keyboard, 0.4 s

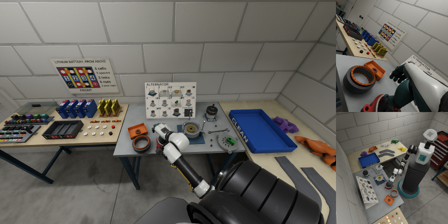R -69 606 467, -28 88 37, -55 -47 69, 45, tips 15 17 124, 21 77 125, 4 77 125, -12 78 122, -28 80 109. Base. Head -37 41. Camera 733, 0 66 75, 100 0 0

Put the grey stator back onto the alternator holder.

> a56 f39 s25 i4 q11 j4
